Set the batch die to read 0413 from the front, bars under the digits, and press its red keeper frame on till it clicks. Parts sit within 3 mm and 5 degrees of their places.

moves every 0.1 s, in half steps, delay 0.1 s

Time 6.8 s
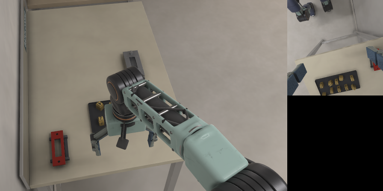C552 R500704365500600500402500478138e547613294

hold
B502498499
B506494495
B512489489
B519483484
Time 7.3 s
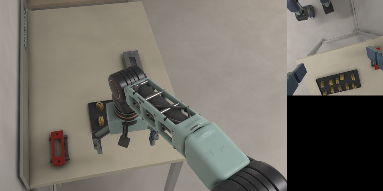C552 R503704369500600500402500480138e549613297

B524478479
B529473475
B533469471
B536466469
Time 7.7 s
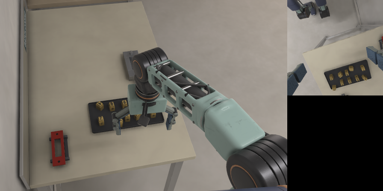C552 R518704386500600500401500487138e559613311

B538464466
B539462465
B539462465
B539463466
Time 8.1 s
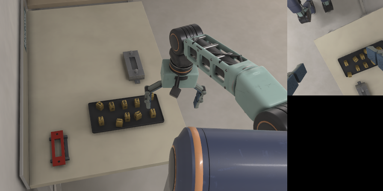C552 R542704409500600500400500497138e575613330

B538465467
B535467469
B531470472
B527474476
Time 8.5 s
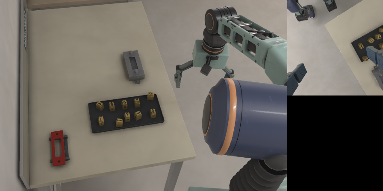C552 R566704428500600500400500507138e591613346

B522480481
B516485486
B511490491
hold
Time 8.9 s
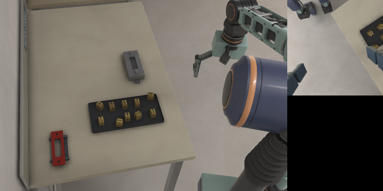C552 R579704436500600500401500511138e600613353

B502499501
B502498507
B504494513
B506491519
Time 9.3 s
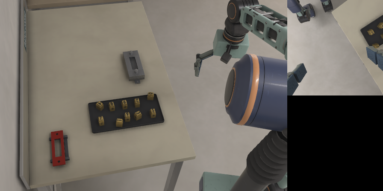C552 R578704436500600500400500509138e601613354

B509489524
B511486530
B513484534
B515482540
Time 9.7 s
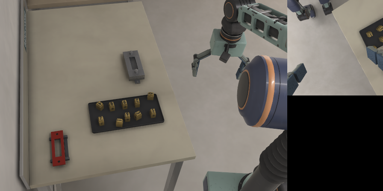C552 R575704438500600500400500501138e605613358

B517480545
B518478549
B520476555
B521474558
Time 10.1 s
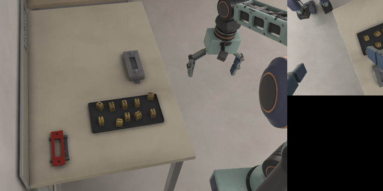C552 R571704440500600500401500486138e612613365

B523472563
B525471567
B526470569
B527468574
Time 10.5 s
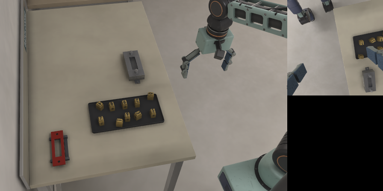C552 R564704441500600500406500467138e619613376

B528467576
B529466578
B531465581
B532464582
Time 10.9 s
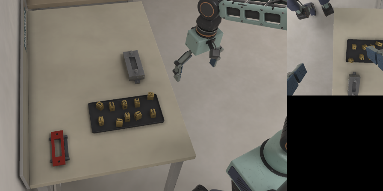C552 R556704440500600500416500446138e625613390

B532464585
B532464585
B533463587
B533462587
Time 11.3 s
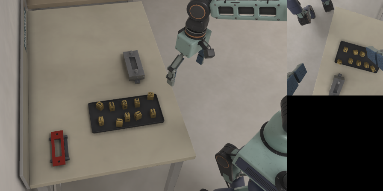C552 R548704438500600500433500426138e627613407

B533462587
B532463586
B532464585
B532464585
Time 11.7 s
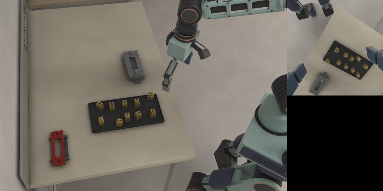C552 R540704433500600500454500411138e625613424

B531464582
B530465580
B529466577
B529467576
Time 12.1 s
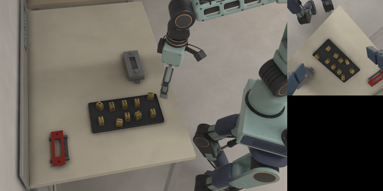C552 R534704428500600500477500403138e619613439

B528468574
B526469571
B525471568
B523473563
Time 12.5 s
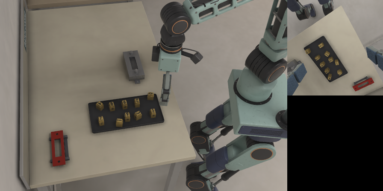C552 R530704421500600500498500400138e611613450

B522474560
B520476554
B518478550
B517479546
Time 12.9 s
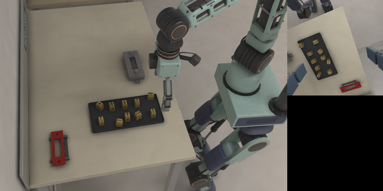C552 R528704416500600500515500401138e603613458

B515481541
B513484535
B510487529
B508489525
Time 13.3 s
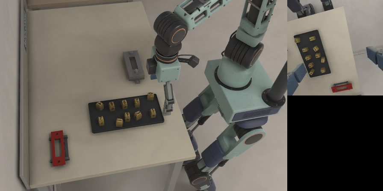C552 R527704412500600500526500403138e597613462

B507491520
B505494514
B503497508
hold
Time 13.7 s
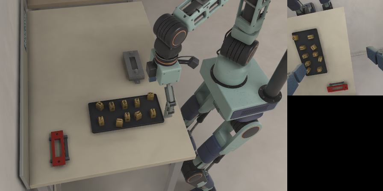C552 R527704410500600500530500405138e594613464

hold
hold
B502500502
B509500510
B517501519
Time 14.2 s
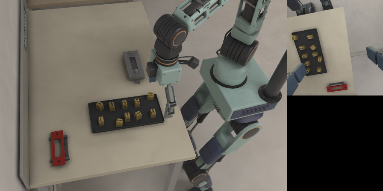C552 R527704410500600500531500405138e593613463

B517501519
hold
hold
hold
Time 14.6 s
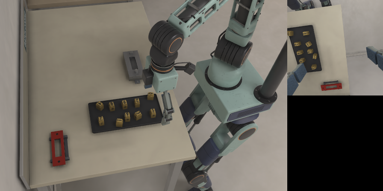C552 R525705404500600500535500406138e589613461

hold
hold
hold
hold
hold
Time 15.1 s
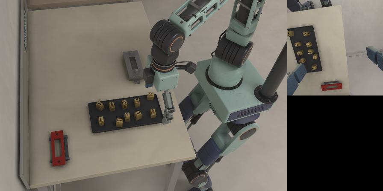C552 R525704405500600500535500406138e589613461

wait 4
R501514517500496500460
R501530538500490500460
R500552565500476500460
R500570585500462500460
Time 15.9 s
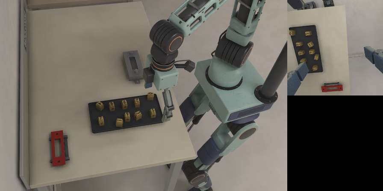C552 R525711413500600500543500410119e591613464

R501578594500450500460e507498531
R502580599500444500460
R505588604502436501460
R503584603502440501461
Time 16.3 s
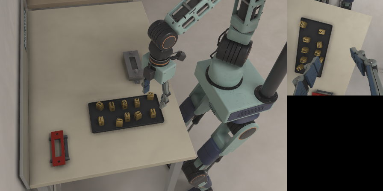C552 R525729434500600499575499434061e591613469

R502580599502440501500
R500580598502440501500
R501578596502444501500
R502578590502446501500
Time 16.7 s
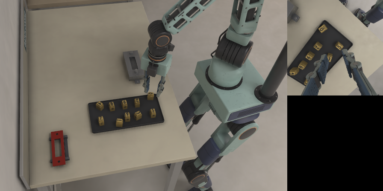C552 R526746455500600500596499471037e586613464

R501576580502456501500
R498574568502466501500
R498558541501478502500
R501540519
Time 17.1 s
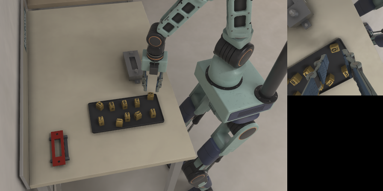C552 R526761469500600500600500496037e571617456

R501518504500496500500
R500506500500498500500
R498500499
hold
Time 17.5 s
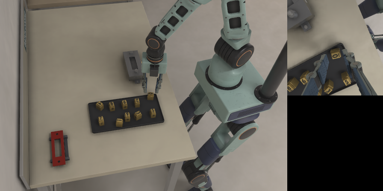C552 R526764470500600500600500498037e568618455

hold
hold
R500510500500502500500
R500522500500504500500
R502532499
